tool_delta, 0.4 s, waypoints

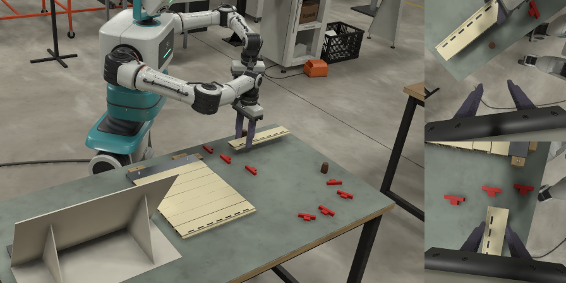R 198 960 1661, 0 100 0, -57 0 82, 55. L 199 879 1869, -2 99 10, -99 0 -14, 68. Base. Camera 1006, 4 50 86, 100 -8 0

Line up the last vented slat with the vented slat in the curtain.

R534407472500500501489 L500500500500499501500 B500500500
